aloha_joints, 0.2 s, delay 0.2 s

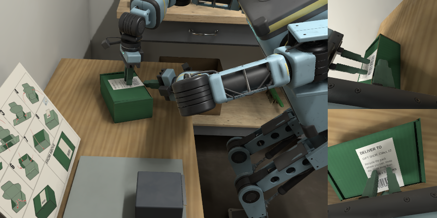R joints 130 10 -104 74 97 -77 45, 591 -24 811, 6 2 -100, 31 -95 0, 20. L joints 113 20 -117 117 -16 -70 33, 523 -41 789, 84 -49 -26, -34 -10 -93, 0. Torso joints 309. Base. Camera 496 1166 1450, -3 -84 -54, -100 0 5
[1.965, 0.342, -2.049, 2.040, -0.278, -1.228, 0.581, 0.00, 2.262, 0.177, -1.819, 1.296, 1.689, -1.339, 0.785, 0.18, 0.309, 0.000, 0.000, 0.000]

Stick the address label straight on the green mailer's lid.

[1.965, 0.341, -2.048, 2.035, -0.279, -1.227, 0.582, 0.00, 2.272, 0.247, -1.822, 1.458, 1.665, -1.334, 0.878, 0.18, 0.309, 0.000, 0.000, 0.000]
